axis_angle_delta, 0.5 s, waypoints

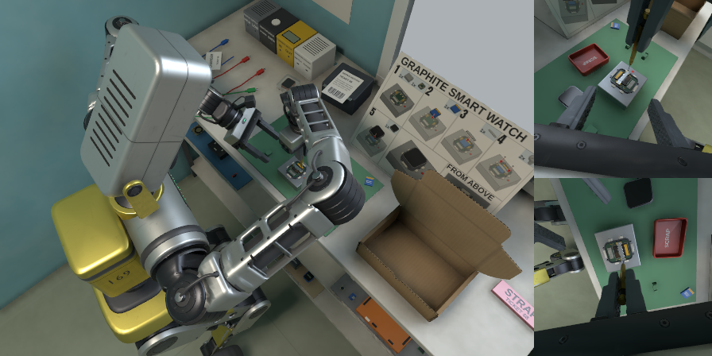R 435 20 128, 0 0 -100, 99 15 0, 8. L 385 96 104, 47 -63 -62, -80 -59 0, 70. Base. Camera 90 -458 1017, 22 45 -86, 85 -52 -5

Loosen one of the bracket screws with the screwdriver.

right position: 0.1 0.1 0.1; rotation: 0.00 0.00 -1.00 11.0; gripper: 0.0
left position: 0.0 0.0 0.0
base: 0.0 0.0 0.0
